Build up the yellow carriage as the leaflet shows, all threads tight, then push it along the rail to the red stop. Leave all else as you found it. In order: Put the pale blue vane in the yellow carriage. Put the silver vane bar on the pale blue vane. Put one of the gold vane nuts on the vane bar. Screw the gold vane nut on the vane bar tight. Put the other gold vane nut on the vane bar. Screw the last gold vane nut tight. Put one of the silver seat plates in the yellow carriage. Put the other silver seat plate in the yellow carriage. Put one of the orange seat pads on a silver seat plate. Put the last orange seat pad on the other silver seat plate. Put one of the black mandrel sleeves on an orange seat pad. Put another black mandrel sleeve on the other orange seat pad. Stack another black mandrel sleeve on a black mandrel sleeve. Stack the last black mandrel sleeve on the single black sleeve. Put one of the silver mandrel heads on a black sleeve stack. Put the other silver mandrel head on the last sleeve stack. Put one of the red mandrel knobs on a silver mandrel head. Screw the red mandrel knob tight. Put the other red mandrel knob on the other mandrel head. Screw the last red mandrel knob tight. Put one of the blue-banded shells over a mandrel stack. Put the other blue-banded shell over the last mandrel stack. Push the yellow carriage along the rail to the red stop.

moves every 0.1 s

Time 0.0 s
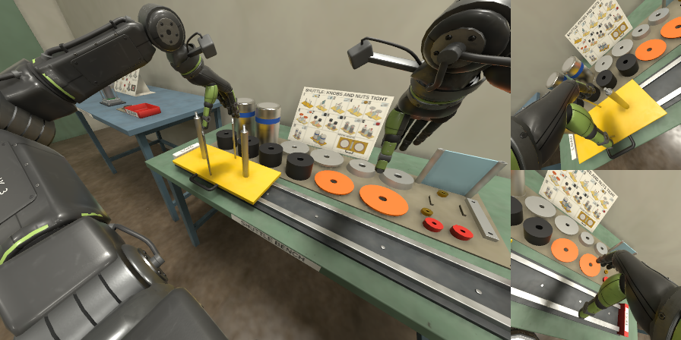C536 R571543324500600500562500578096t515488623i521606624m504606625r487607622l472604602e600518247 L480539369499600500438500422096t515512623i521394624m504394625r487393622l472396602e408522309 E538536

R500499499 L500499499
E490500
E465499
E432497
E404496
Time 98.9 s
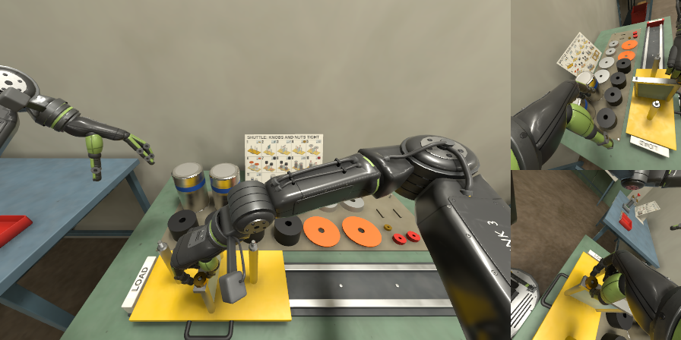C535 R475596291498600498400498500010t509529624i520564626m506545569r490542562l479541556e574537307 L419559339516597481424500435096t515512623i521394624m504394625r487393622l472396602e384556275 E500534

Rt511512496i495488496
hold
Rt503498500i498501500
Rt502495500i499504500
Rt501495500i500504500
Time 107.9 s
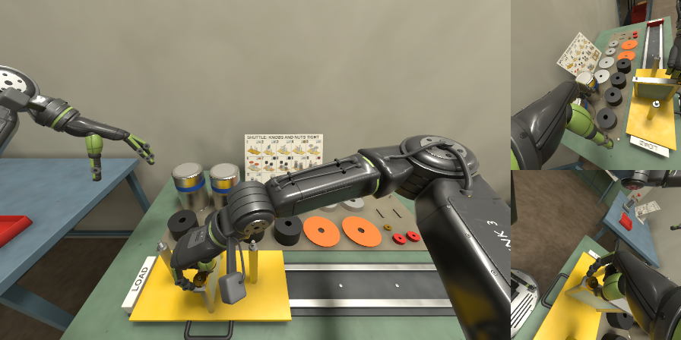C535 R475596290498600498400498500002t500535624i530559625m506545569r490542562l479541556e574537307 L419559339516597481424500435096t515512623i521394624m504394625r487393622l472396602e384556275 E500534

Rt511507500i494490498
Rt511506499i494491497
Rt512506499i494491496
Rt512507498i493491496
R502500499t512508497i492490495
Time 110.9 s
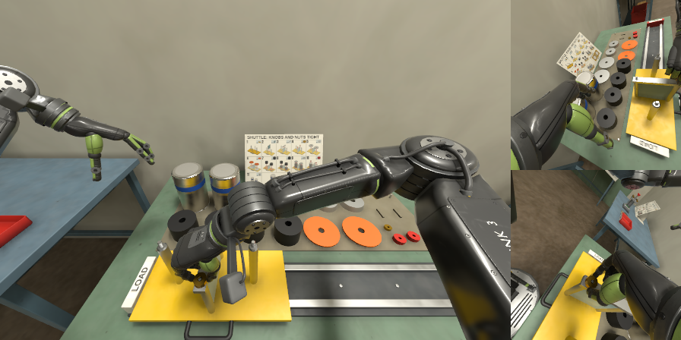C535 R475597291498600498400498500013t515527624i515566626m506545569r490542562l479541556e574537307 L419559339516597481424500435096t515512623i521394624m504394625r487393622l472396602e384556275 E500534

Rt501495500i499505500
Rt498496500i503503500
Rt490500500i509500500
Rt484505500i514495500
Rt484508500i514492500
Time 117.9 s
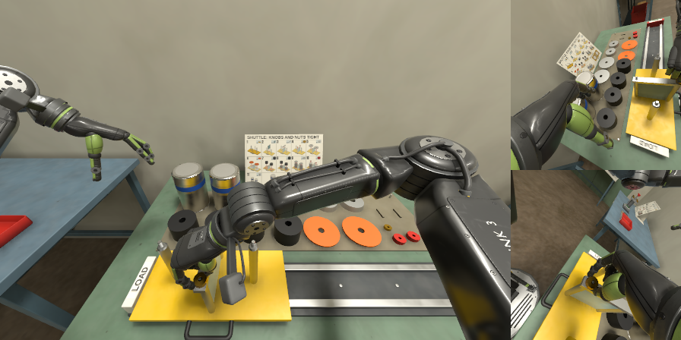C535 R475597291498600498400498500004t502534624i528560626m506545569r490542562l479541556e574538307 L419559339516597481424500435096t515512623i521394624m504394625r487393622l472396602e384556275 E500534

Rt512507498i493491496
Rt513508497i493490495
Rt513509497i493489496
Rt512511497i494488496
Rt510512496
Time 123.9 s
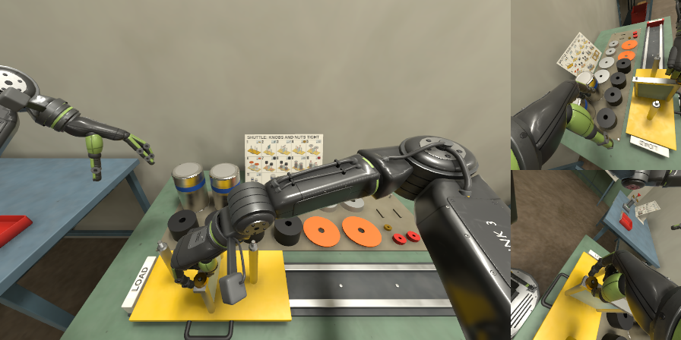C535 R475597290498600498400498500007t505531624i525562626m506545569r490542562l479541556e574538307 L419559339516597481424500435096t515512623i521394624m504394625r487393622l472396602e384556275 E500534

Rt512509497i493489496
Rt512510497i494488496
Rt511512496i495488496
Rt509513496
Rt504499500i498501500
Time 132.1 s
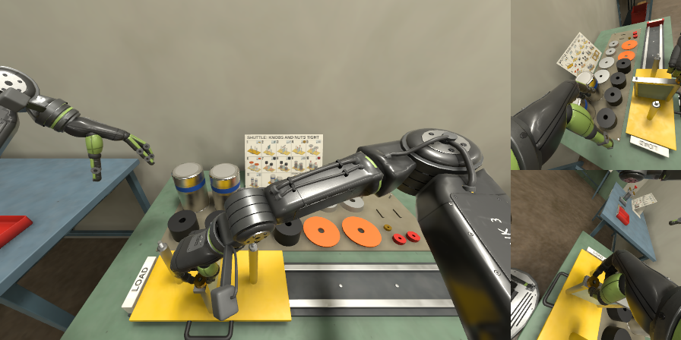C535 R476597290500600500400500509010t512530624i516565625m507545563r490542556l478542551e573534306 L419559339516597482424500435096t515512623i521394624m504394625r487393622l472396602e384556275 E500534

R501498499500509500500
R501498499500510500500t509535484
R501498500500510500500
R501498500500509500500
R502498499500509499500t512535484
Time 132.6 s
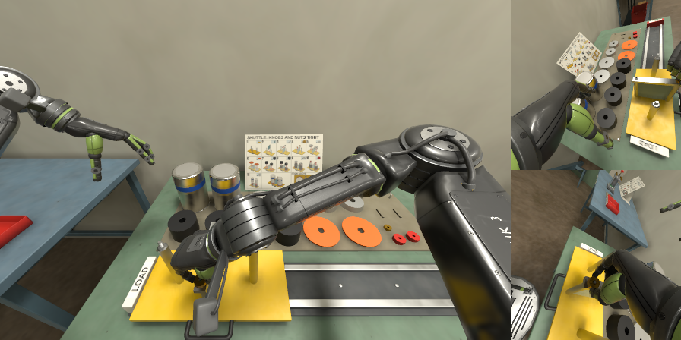C535 R476597290500600500404500526009t509531624i516565625m507545563r490543555l478542551e571533306 L419559339516597481424500435096t515512623i521394624m504394625r487393622l472396602e384556275 E500534

R502498499501509499500
R501498500501507500500e496494499
R502498500500505500500t515535484
R502498499500504500500
R502498499500504500500
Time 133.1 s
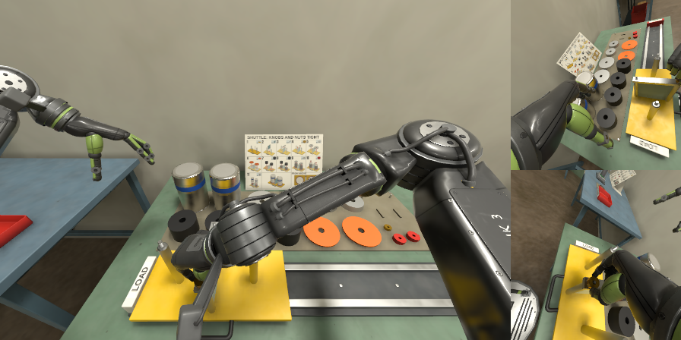C535 R476597290500600500407500537009t509530624i517564625m507545563r490543555l478542551e569531306 L419559339516597482424500435096t515512623i521394624m504394625r487393622l472396602e384556275 E500534

R502498499500504500500
R502498499500503499500t516536483i506466484
R502498499500503499500
R502498499500504500500
R501499498500499500500t515536483i507467485
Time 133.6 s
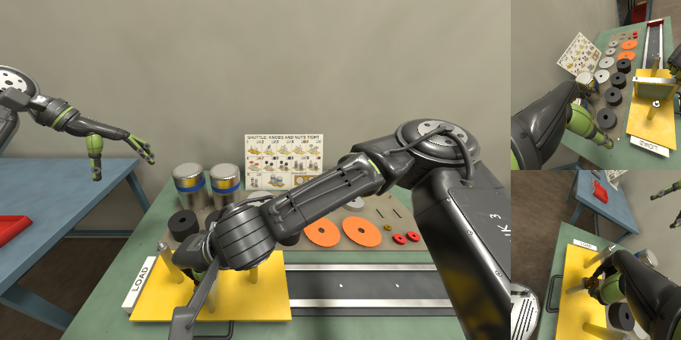C535 R476597290500600500410500543010t512530624i515565625m507545563r490543555l478542551e569531306 L419559339516597481424500435096t515512623i521394624m504394625r487393622l472396602e384556275 E500534

R501499498
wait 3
Rt509525491i504477492
Rt502506499i501494499
Rt500498500i500501500
Rt500496500i500503500
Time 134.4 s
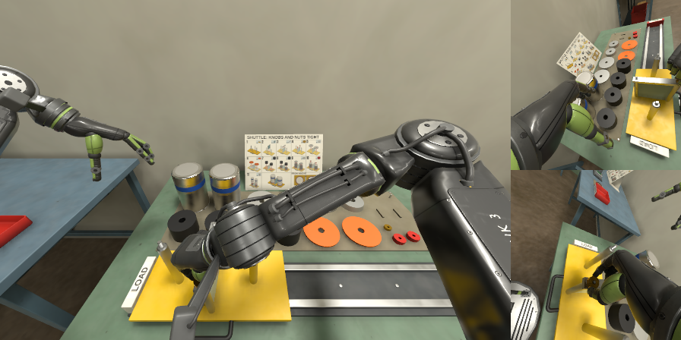C535 R475597290500600500408500540012t513528625i515566626m507545563r490543555l478542551e568531306 L419559339516597481424500435096t515512623i521394624m504394625r487393622l472396602e384556275 E500534

Rt501492499i500506499m500500501r500499501l500500501
Rt502490499i500510499m500499506r500498504l500498504
Rt502493500i500507500m500499508l500499503
Rt501498500i500502500m499499508r500498506l501498505
Rm499500506r500500504l500500503
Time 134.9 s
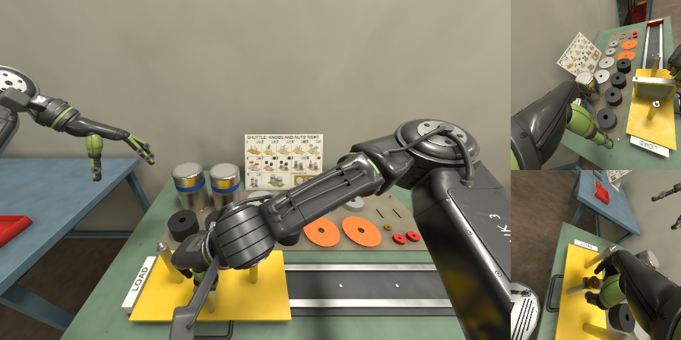C535 R476597290500600500409500540026t515519624i515575625m507543570r490541560l478540554e568531306 L419559339516597481424500435096t515512623i521394624m504394625r487393622l472396602e384556275 E500534

Rr500500503l500500503
Rm500500502r500500502l500500502
Rr500500502
Rm500500501r500500502
Rr500500502l501500501
hold
R501496499t500498500i500501500
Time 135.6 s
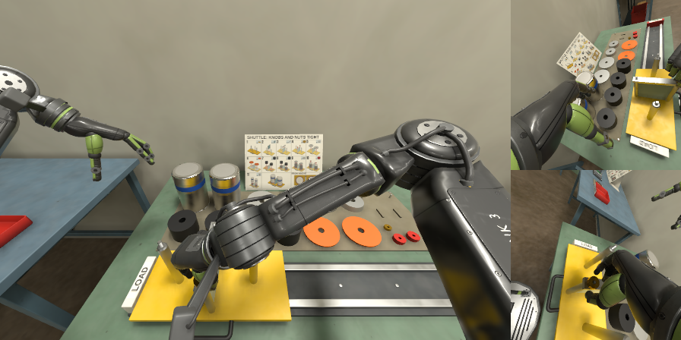C535 R476597290500600500409500540024t515520624i515574625m506543574r490541565l479540559e568531306 L419559339516597481424500435096t515512623i521394624m504394625r487393622l472396602e384556275 E500534

R501486499l500499501
R502476499
R504469500500501500500
R507466501500502500500
R512468503500504500500e514482489
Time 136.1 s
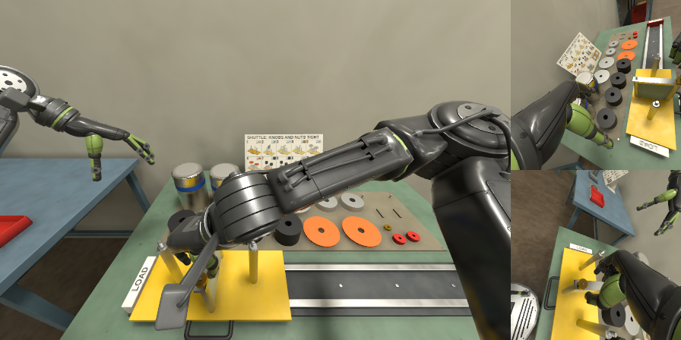C535 R478582291500600500410500543026t515518624i515575625m506543574r490541566l478539559e572524303 L419559339516597481424500435096t515512623i521394624m504394625r487393622l472396602e384556275 E500534

R517473505500506500500
R522480508500507500500
R527488511500509500500
R533497513500511500500
R537505515500513500500
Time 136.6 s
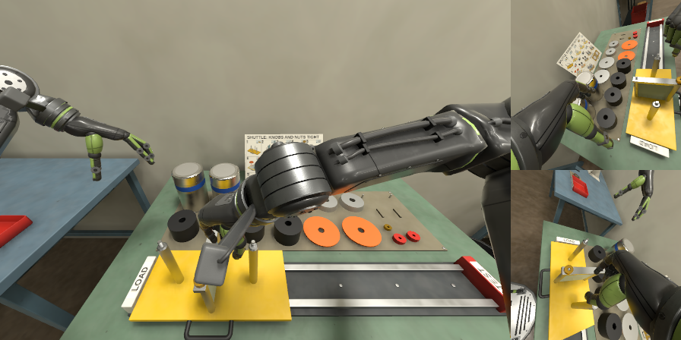C535 R492576297500600500418500558026t515518624i515575625m506543574r490541566l478539559e586520297 L419559339516597481424500435096t515512623i521394624m504394625r487393622l472396602e384556275 E500534

R541511516500515500500e534507488
R544516518500515500500e536510486
R546518518500516500500
R546518518500516499500
R546518519501516499500
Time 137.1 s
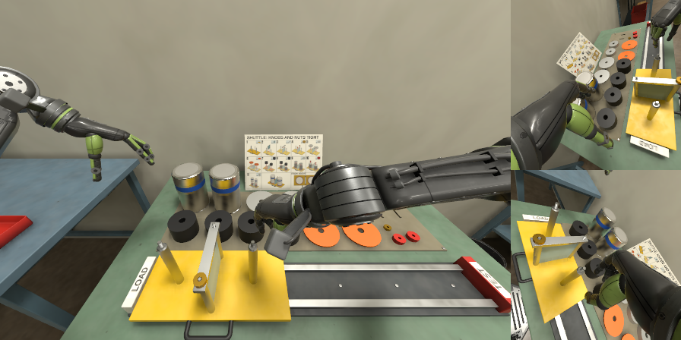C535 R515585307500600500439500579026t515518624i515575625m506543574r490541566l478539559e606527289 L419559339516597482424500435096t515512623i521394624m504394625r487393622l472396602e384556275 E500534

R546518519501516500500
R546518518500516500500e530519477
R545518518500516499500e526516477
R545518518500516499500e524517477
R546518519500516500500e521517476
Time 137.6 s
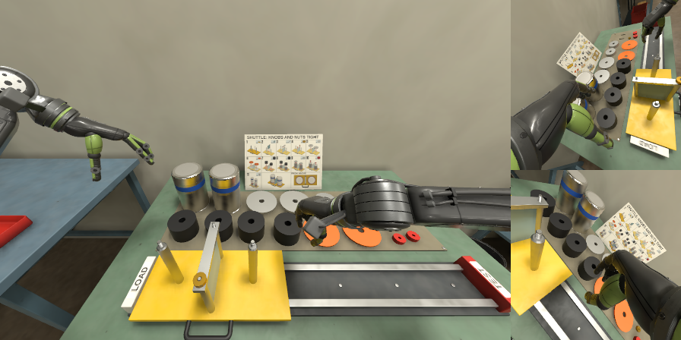C535 R540596318500600500466500594026t515518624i515575625m506543574r490541566l478539559e622538277 L419559339516597482424500435096t515512623i521394624m504394625r487393622l472396602e384556275 E500534

R546518519501516500500
R546518519501516499500
R546518518500516499500
R545518518500516500500
R545518518500516500500
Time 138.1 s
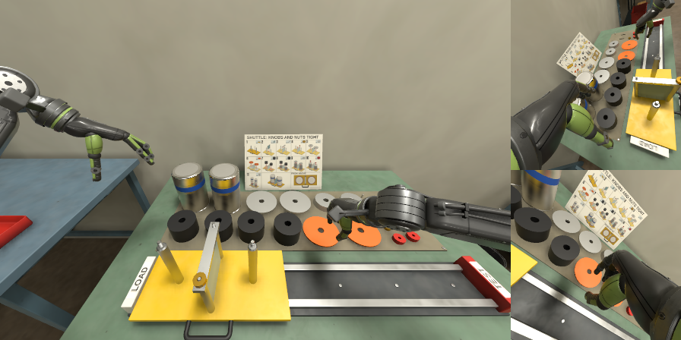C535 R565607328500600500496500600026t515518624i515575625m506543574r490541566l478539559e631547264 L419559339516597482424500435096t515512623i521394624m504394625r487393622l472396602e383556275 E500534

R545518519500516500500
R545518519501516499500
R545518518501516499500e503504493
R545518518500516500500
R545517519501516500500
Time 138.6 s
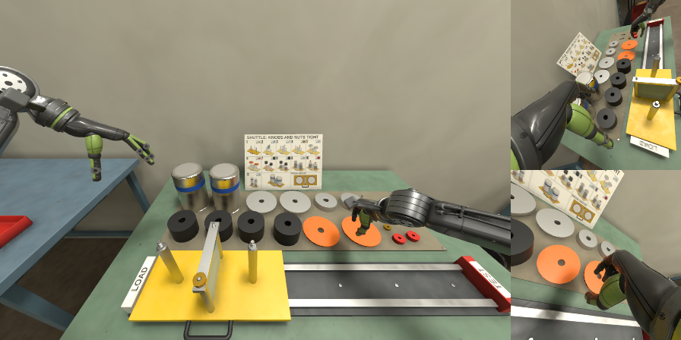C535 R590617339500600499526501597026t515518624i515575625m506543574r490541566l478539559e633551259 L419559339516597482424500435096t515512623i521394624m504394625r487393622l472396602e383556275 E500534

R545517518501516500500
R545517518500516500500
R544518518500516500500
R544518518501516500500e495503512
R544518518501516499500e494500514
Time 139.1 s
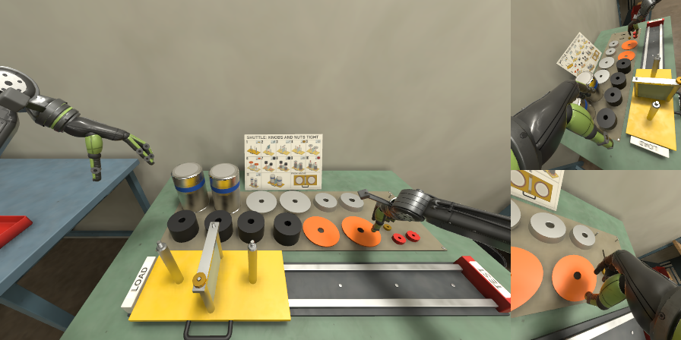C535 R615628350499600500554500584026t515518624i515575625m506543574r490541566l478539559e632554262 L419559339516597482424500435096t515512623i521394624m504394625r487393622l472396602e383556275 E500534

R544517519501516499500
R543517519500516500500
R542517518500516500500
R537515516501514500500
R531512513501511499500
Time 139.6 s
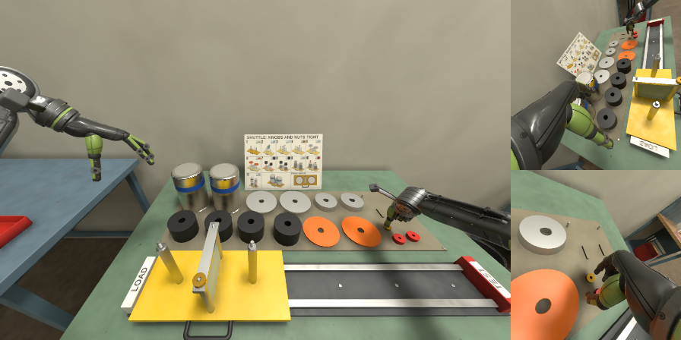C535 R638638359500600500576501565026t515518624i515575625m506543574r490541566l478539559e627557272 L419559339516597481424500435096t515512623i521394624m504394625r487393622l472396602e383556275 E500534

R523508509501508499500
R515505506501506500500
R507502503
R501499501500501499500
R500499499
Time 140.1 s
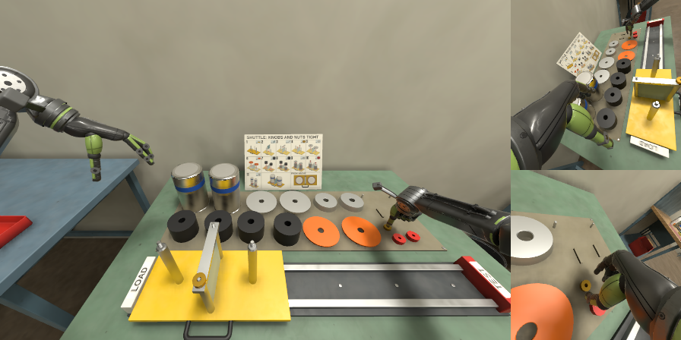C535 R643640362500600500580500560026t515518624i515575625m506543574r490541566l478539559e624560276 L419559339516597482424500435096t515512623i521394624m504394625r487393622l472396602e383556275 E500534

R500499499500500500500
hold
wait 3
R499498498
hold
hold
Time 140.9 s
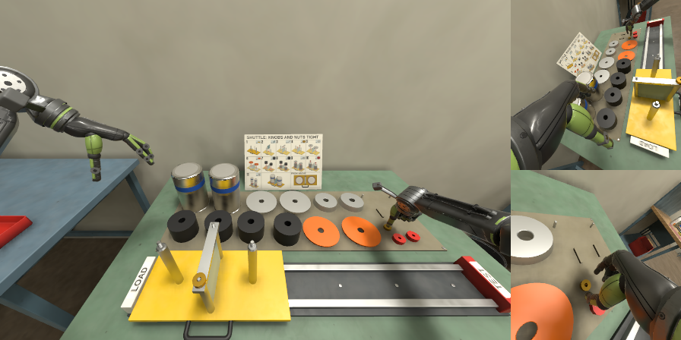C535 R643640362500600500580500560026t515518624i515575625m506543574r490541566l478539559e624560276 L419559339516597481424500435096t515512623i521394624m504394625r487393622l472396602e383556275 E500534

R499508498
R499517497500501500500e495504506
R500520498
R500516500
R500510499
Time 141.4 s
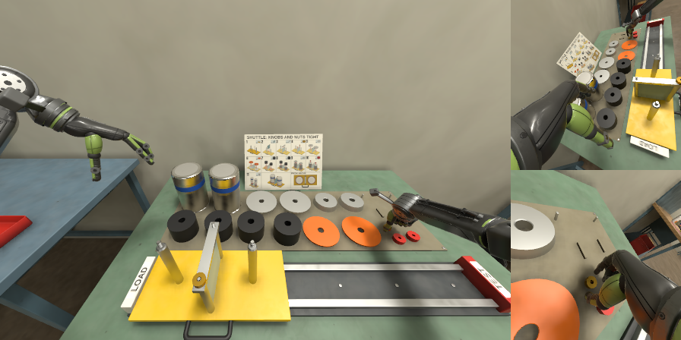C535 R643648361500600500581500559026t515518624i515575625m506543574r490541566l478539559e622563279 L419559339516597481424500435096t515512623i521394624m504394625r487393622l472396602e383556275 E500534

hold
R499499499
hold
hold
Rt500505500i500495500
R500499499t500511500i500489500
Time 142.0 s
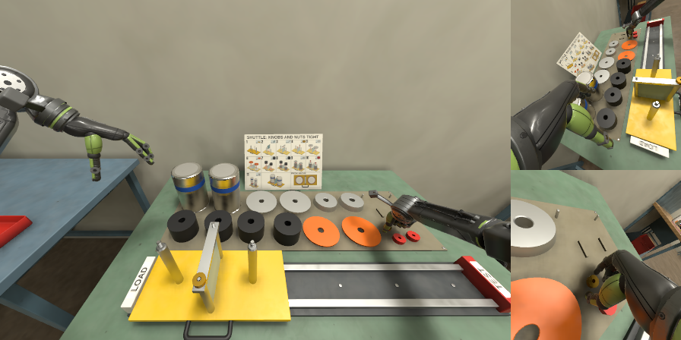C535 R643649361500600500581500559023t515520624i515573625m506543574r490541566l478539559e622563279 L419559339516597481424500435096t515512623i521394624m504394625r487393622l472396602e383556275 E500534

Rt500511500i500489500
Rt500510500i500489500
Rt500502501i500499500
Rt500501499i500496498
Rt501506498i501492497m500500497r500500498l501501498
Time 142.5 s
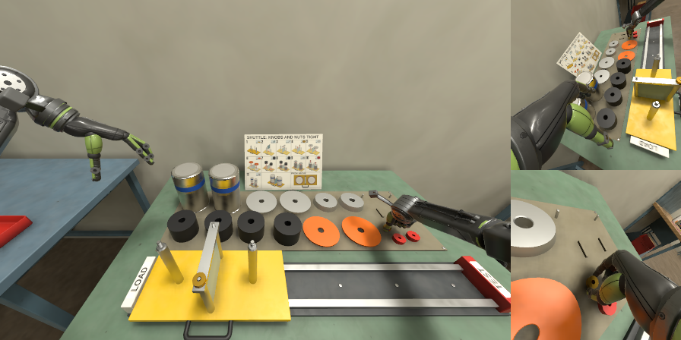C535 R643649361500600500581500559013t515527624i515566625m506543574r490541566l478539559e622563279 L419559339516597481424500435096t515512623i521394624m504394625r487393622l472396602e383556275 E500534

Rt501509497i501489497r500500497
Rm500500497l501501497
Rt501511498i501490498m500500497r500500497
Rm500500497r500500497l500500498
Rm500500497l500500498
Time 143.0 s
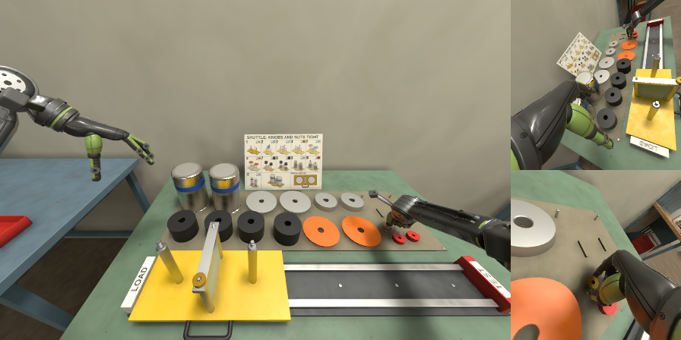C535 R643649361500600500581500559012t515527624i515565625m506544569r490541561l479540556e622563279 L419559339516597481424500435096t515512623i521394624m504394625r487393622l472396602e383556275 E500534

Rm500500497r500500497l500500498
R500497499
R499489499t501510497i502489497m500500497r500501497l500501498
R496480498500498500500
R488476496500494500500m500500497r500501498l500501498
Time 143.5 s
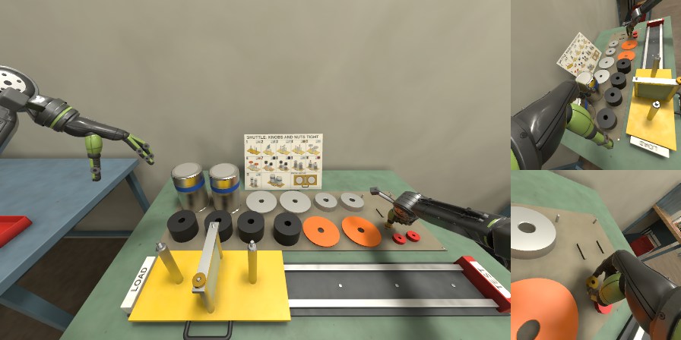C535 R642644361500600500579500561012t515528624i515565625m506544565r490541558l479541553e623561277 L419559339516597481424500435096t515512623i521394624m504394625r487393622l472396602e383556275 E500534

R478477494500491500500
R468481493500487500500m500501498r499501498l500501498
R462484492500484500500
R459485491500482500500e507491489
R459485490500482500500e506492491
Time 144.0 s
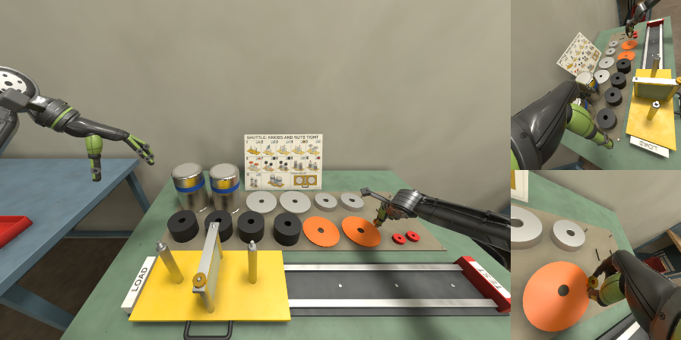C535 R623635357501600500559499581012t515528624i515565625m506545563r490542556l478542551e628557270 L419559339516597481424500435096t515512623i521394624m504394625r487393622l472396602e383556275 E500534

R459485490500482500500e503493491
R459486490500482500500
R459486491500483500500
R459485491499483501500
R459485491499482501500
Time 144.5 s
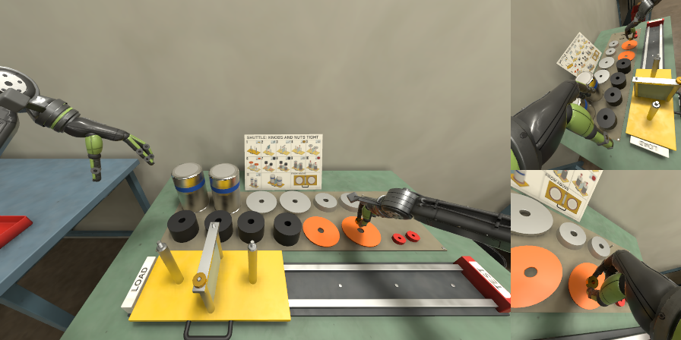C535 R600627352500600500529500596012t515528624i515565625m506545563r490542556l478542551e630554266 L419559339516597481424500435096t515512623i521394624m504394625r487393622l472396602e383556275 E500534

R460485491500482500500
R459486490500483500500e497493505
R459486490500483500500e496493507
R459485491500482501500e495493508
R459485491500482501500e495494508
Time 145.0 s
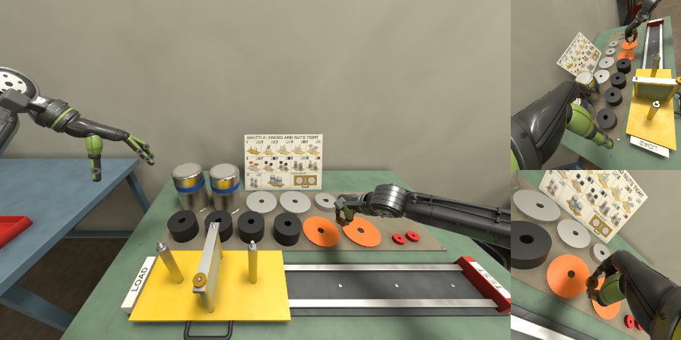C535 R577620348500600500495500600012t515528624i515565625m506545563r490542556l478542551e629550268 L419559339516597481424500435096t515512623i521394624m504394625r487393622l472396602e383556275 E500534

R459485490500483500500e494493510
R459485490500483500500e492493513
R459486491500482500500e491492514
R459486491500482501500e489491515
R460486490500483501500
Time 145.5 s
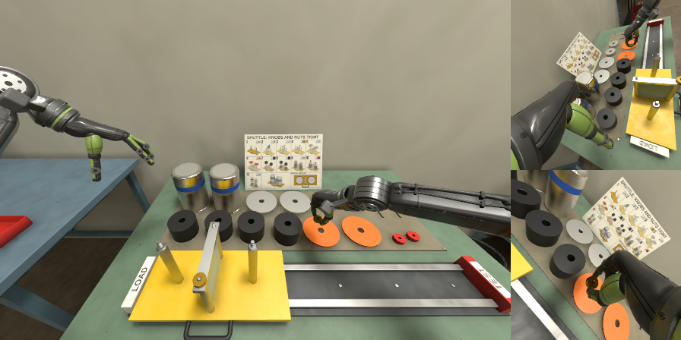C535 R555612343500600500463500593012t515528624i515565625m506545563r490542556l478542551e625546275 L419559339516597481424500435096t515512623i521394624m504394625r487393622l472396602e383556275 E500534

R459484490500483500500
R459485490500482500500
R459485491500482500500
R460486491500483500500e481489519
R460485490500483501500e479490519
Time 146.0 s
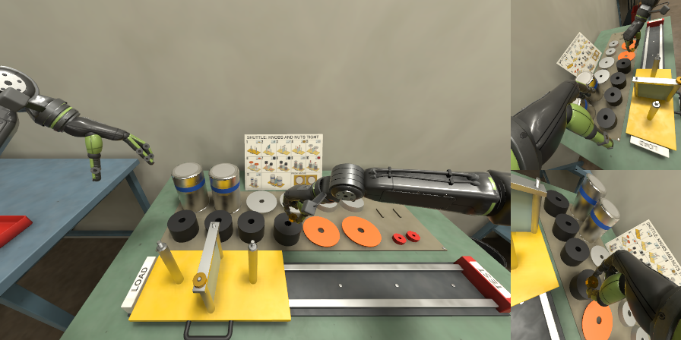C535 R532605338501600500434501575012t515528624i515565625m506545563r490542556l478542551e616541285 L419559339516597481424500435096t515512623i521394624m504394625r487393622l472396602e384556275 E500534

R460485490500482501500e477491519
R460485490500482500500
R460485491500483500500
R460486490500483501500
R460486490500483501500
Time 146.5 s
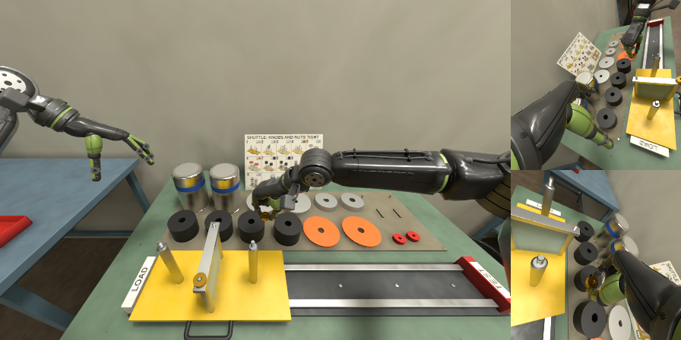C535 R510597333500600500413500549012t515528624i515565625m506545563r490542556l478542551e603537295 L419559339516597481424500435096t515512623i521394624m504394625r487393622l472396602e384556275 E500534

R460485490500482501500e470496517
R460485490500482500500
R460485490500483500500
R460486490500483501500
R462486490500483501500
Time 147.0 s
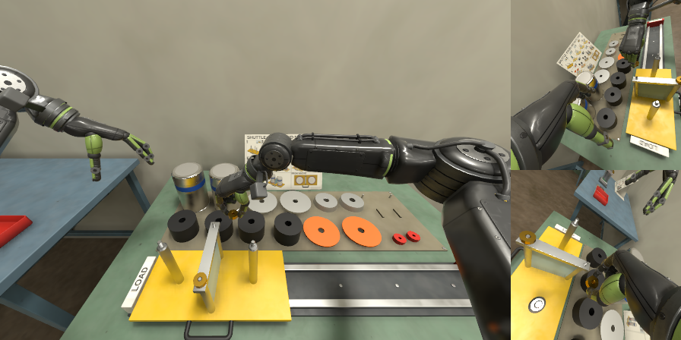C535 R487590329500600500402500517012t515528624i515565625m506545563r490542556l478542551e585537304 L419559339516597481424500435096t515512623i521394624m504394625r487393622l472396602e384556275 E500534

R466487491500485501500
R471490493500487501500e470503508
R482497495501492500500
R492503497501496500500
R498504498t499510498r500501500
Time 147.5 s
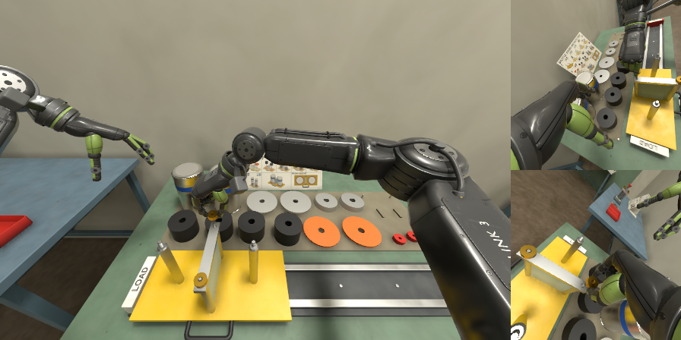C535 R476588326500600500400500500012t515528624i515565625m506545563r490542556l478542551e572539308 L419559339516597482424500435096t515512623i521394624m504394625r487393622l472396602e384556275 E500534

hold
hold
hold
hold
hold
R502499499t502510497
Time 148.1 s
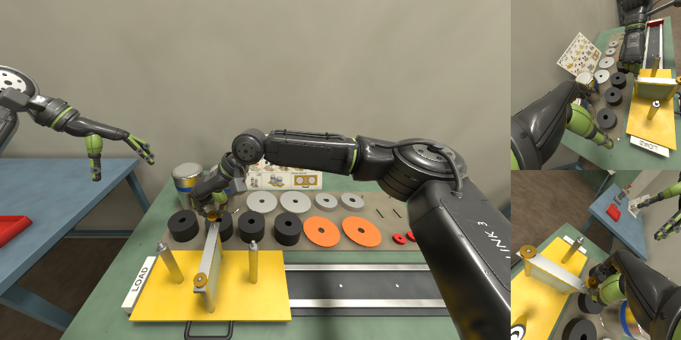C535 R475588326500600500400500500012t514527624i515565625m506545563r490543556l478542551e572539308 L419559339516597481424500435096t515512623i521394624m504394625r487393622l472396602e384556275 E500534

hold
hold
hold
hold
R501501499499500500500
R501503499
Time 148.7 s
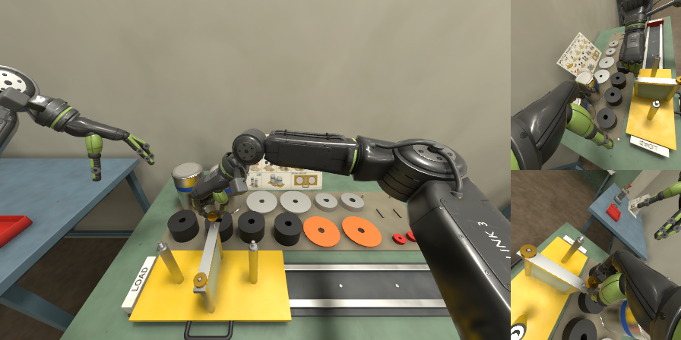C535 R476589326500600500400500500012t515528624i515565625m506545563r490543556l478542551e572540308 L419559339516597481424500435096t515512623i521394624m504394625r487393622l472396602e384556275 E500534

R501504499499500500500
R501504499
R501505499499500500500
R501505499
R501504499499500500500
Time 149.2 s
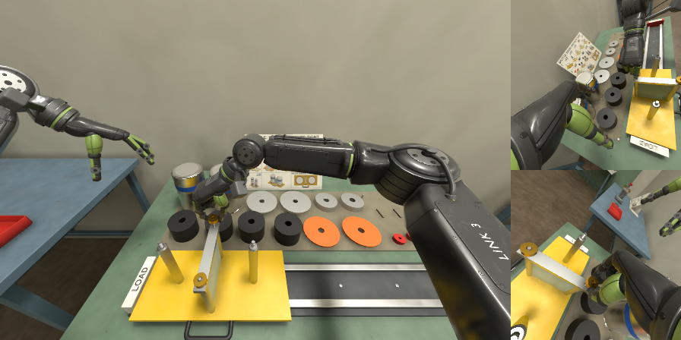C535 R476592326500600498400500500012t515528624i515565625m506545563r490543556l478542551e572542308 L419559339516597481424500435096t515512623i521394624m504394625r487393622l472396602e384556275 E500534

R500504499
R500504499
R501504499
R501505499
R502505499
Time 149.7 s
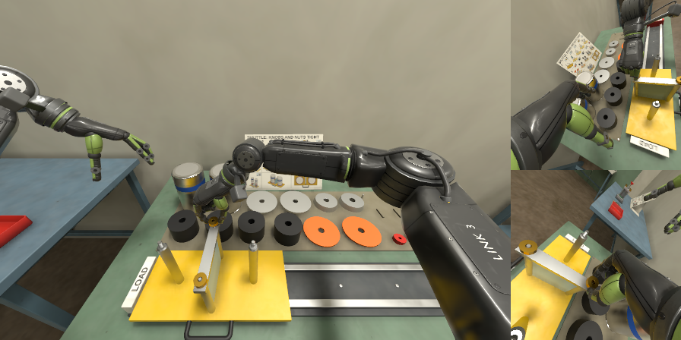C535 R475595326500600497400500500012t515528624i515565625m506545563r490543556l478542551e572544309 L419559339516597481424500435096t515512623i521394624m504394625r487393622l472396602e384556275 E500534

R502505499
R501504499
R501503499
hold
R501499499
hold
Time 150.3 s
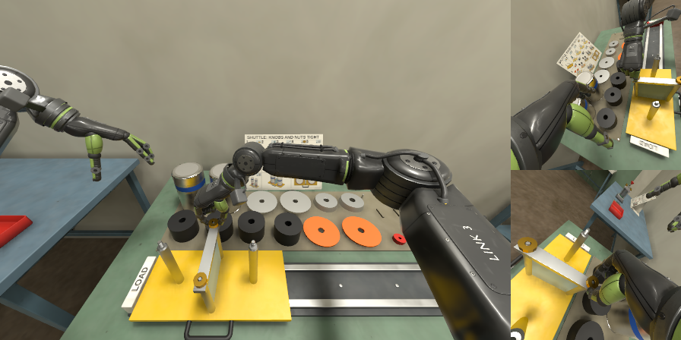C535 R475596326500600497400500500012t515528624i515565625m506545563r490543556l478542551e571545309 L419559339516597482424500435096t515512623i521394624m504394625r487393622l472396602e384556275 E500534

R502499499
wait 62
Ri501490497m500500501r500500501l500500501
Rt500499500i500501500m500500502
Rt500495500i501505500m500500503r500499502l500499502
Rt495496500i505504500r500499502
Rt489499500i511500500m500500502r500499502l501499502
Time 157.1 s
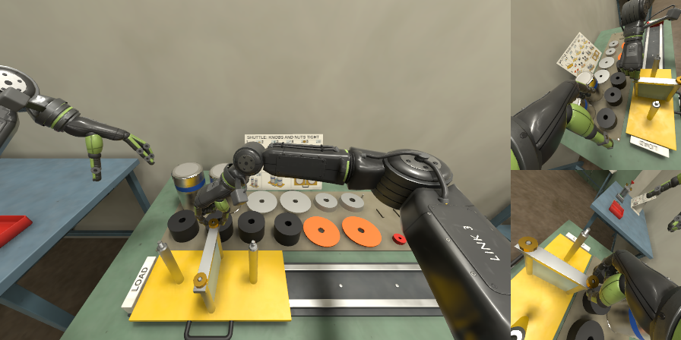C535 R476597326500600497400500500018t513524624i518569625m506545566r490542558l478541553e572545309 L419559339516597481424500435096t515512623i521394624m504394625r487393622l472396602e384556275 E500534

Rt484505500i514495500m500500502r500500502
Rt486508500i512492500r500500502l501500502
Rt494509500i505491500m500500502
Rt504511499i498489498r500500501
Rt510513499i493487497r500500501
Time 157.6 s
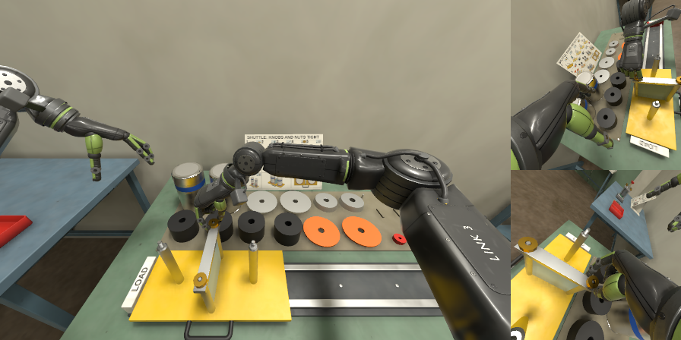C535 R475597326500600497400500500002t500535624i531559625m506544568r490542560l479541555e572545309 L419559339516597481424500435096t515512623i521394624m504394625r487393622l472396602e384556275 E500534

Rt511508500m500500501
Rt510506500i494491497
Rt511506499i494491497
Rt511507498i493491496l500500501
Rt512507497i493491495r500500501
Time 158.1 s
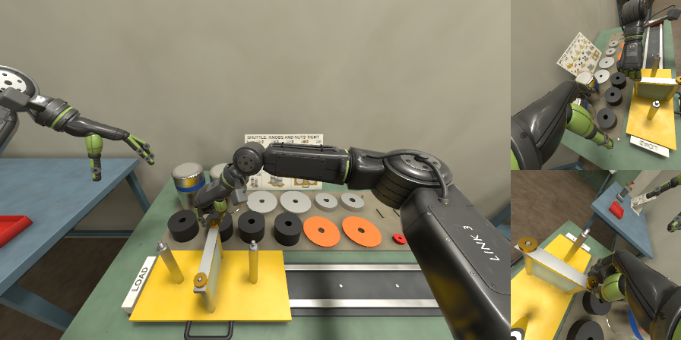C535 R475596326500600497400500500006t504532624i526562626m506544569r490542561l478541555e572545309 L419559339516597481424500435096t515512623i521394624m504394625r487393622l472396602e384556275 E500534

Rt513508497i493490496
Rt513510497i493489496m500500501
Rt512511496i494488496
Rt510512496
Rt505500499i497500499
